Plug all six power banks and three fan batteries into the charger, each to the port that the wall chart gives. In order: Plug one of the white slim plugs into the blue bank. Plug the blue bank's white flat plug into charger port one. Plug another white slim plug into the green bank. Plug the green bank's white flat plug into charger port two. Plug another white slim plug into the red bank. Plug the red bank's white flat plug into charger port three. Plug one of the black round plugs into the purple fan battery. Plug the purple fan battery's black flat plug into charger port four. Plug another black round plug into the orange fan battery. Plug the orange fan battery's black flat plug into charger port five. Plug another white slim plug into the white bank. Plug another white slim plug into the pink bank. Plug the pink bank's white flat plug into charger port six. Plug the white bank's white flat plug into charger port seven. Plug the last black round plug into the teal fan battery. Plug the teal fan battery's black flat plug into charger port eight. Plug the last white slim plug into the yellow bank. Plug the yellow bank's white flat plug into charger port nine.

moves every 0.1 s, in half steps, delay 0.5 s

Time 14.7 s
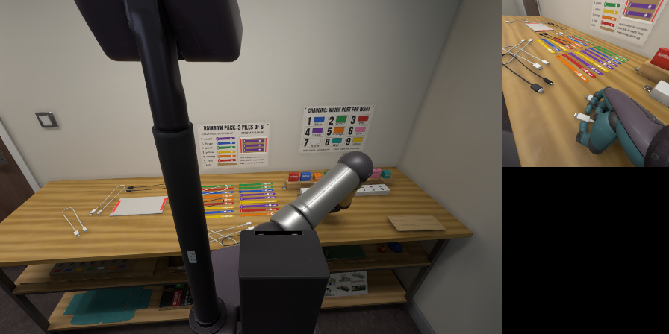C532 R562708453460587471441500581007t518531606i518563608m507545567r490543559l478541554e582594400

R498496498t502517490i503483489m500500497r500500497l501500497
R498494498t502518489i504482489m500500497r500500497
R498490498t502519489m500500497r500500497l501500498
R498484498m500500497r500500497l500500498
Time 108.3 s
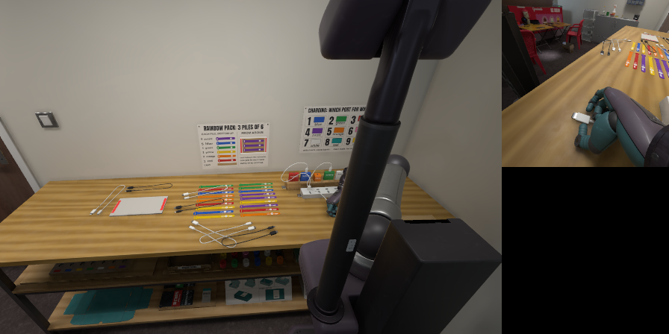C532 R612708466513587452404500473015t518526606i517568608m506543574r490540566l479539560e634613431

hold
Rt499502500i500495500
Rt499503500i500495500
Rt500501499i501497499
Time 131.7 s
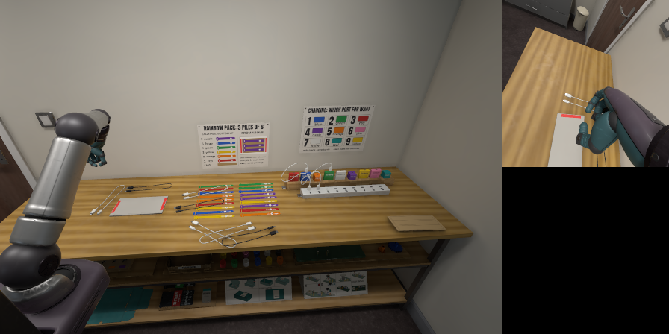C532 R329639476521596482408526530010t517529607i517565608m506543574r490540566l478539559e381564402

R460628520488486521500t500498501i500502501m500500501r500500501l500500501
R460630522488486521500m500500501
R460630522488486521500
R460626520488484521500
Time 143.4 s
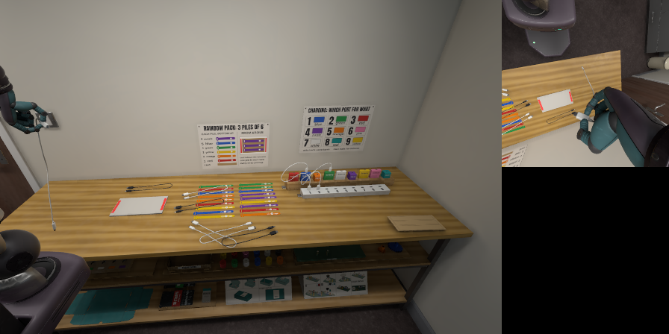C532 R327572437544565562443574463002t518535606i518558608m506545563r490542556l478542551e347536338

B502474500
B502470499
B502466499
B502461500
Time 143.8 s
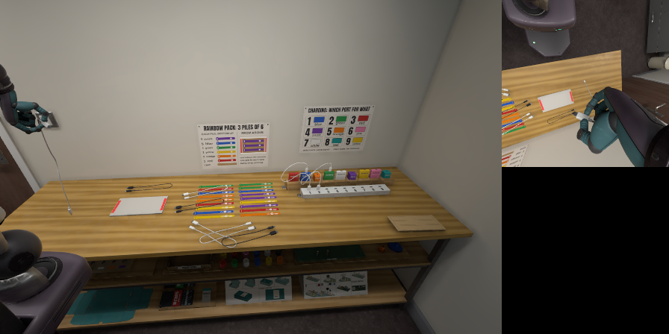C532 R329572437545565562443574463002t518535606i518558608m506545563r490542556l478542551e349536338

B503457500
B503453500
B503449499
B504445499
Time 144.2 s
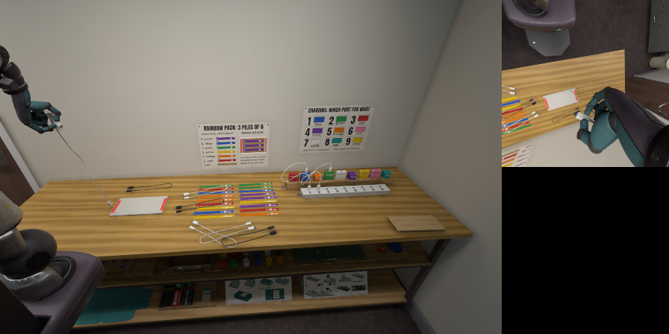C532 R340572438545565562443574463002t518535606i518558608m506545563r490542556l478542551e360536338

B504442499
B504439500
B504436500
B504433500
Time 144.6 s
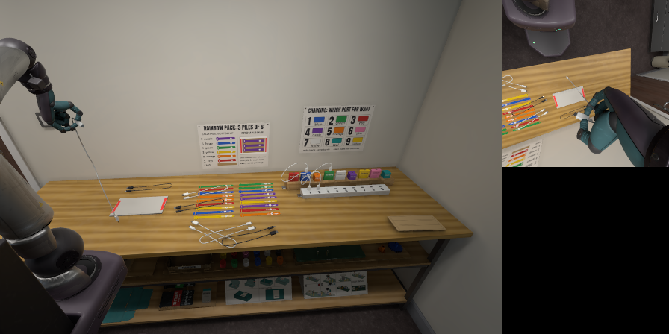C532 R359572439545565562443574463002t518535606i518558608m506545563r490542556l478542551e378536339

B504431499
B505430499
B505428499
B505427499
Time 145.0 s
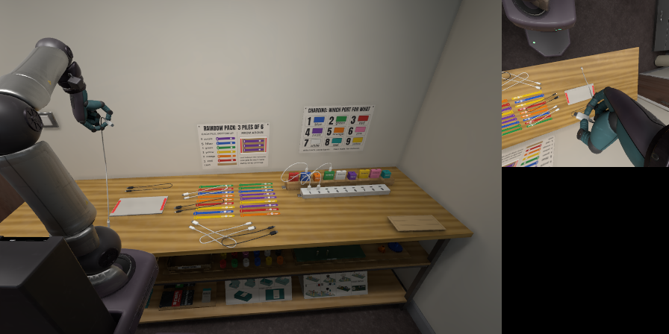C532 R384572441545565561443574464002t518535606i518558608m506545563r490542556l478542551e403536341

B504426499
B505425500
B505425500
B505425499
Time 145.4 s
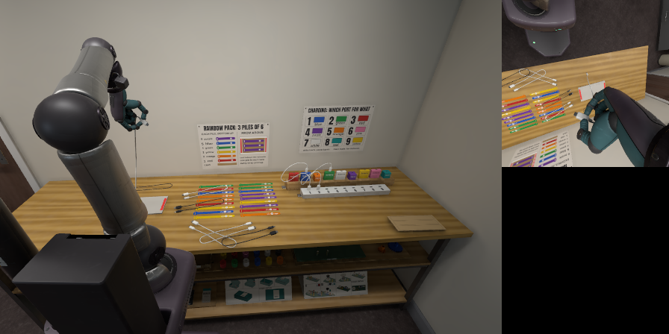C532 R414572442545565561443574464002t518535606i518558608m506545563r490542556l478542551e433536342

B504425499
B504426499
B505427499
B505429500
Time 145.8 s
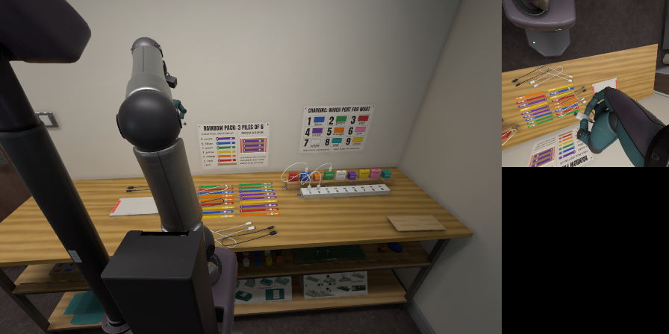C532 R446572444545565561443574464002t518535606i518558608m506545563r490542556l478542551e465536344

B504431500
B504433499
B504435499
B504437500
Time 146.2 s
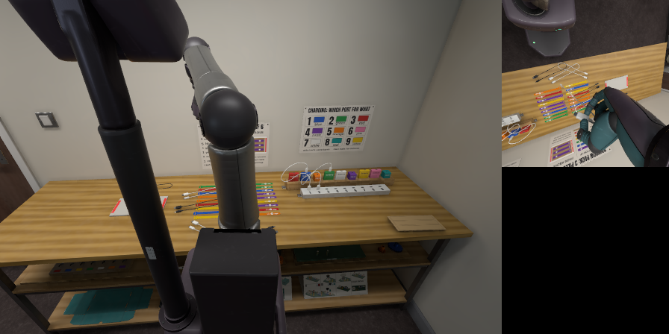C532 R479572445545565561443574464002t518535606i518558608m506545563r490542556l478542551e497536346

B504440500
B504444499
B504447499
Rt501517489i504482487r500501499 B503451500
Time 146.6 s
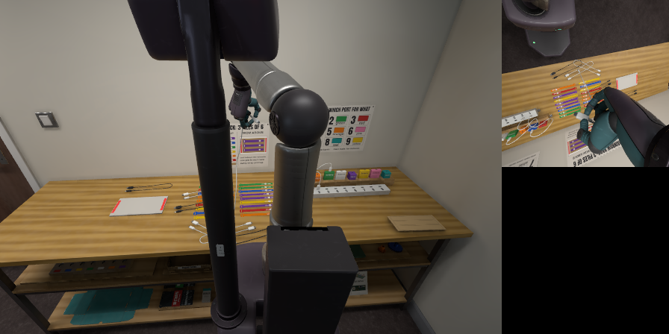C532 R509572447545565561443574464002t518535606i518558608m506545563r490542556l478542551e528536347

B503455500
B502459499
B502463499
B502468500
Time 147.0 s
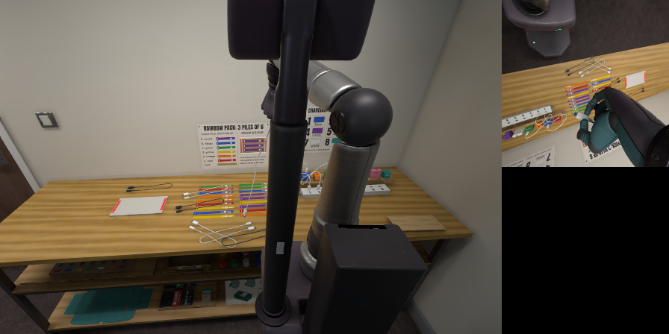C532 R536572448545565561443574464002t518535606i518558608m506545563r490542556l478542551e554536348

B502472500
B501477500
B501482500
B501487500
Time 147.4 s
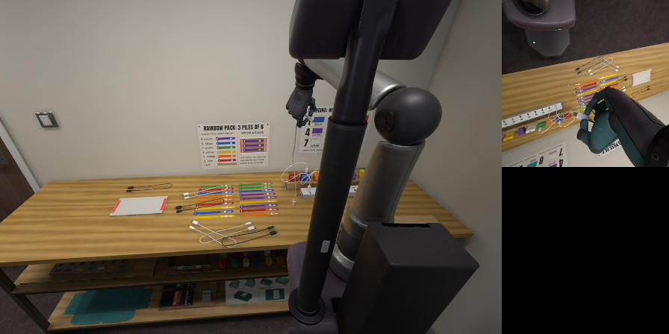C532 R556572449545565561442574464002t518535606i518558608m506545563r490543556l478542551e574536349

B501492500
hold
hold
hold
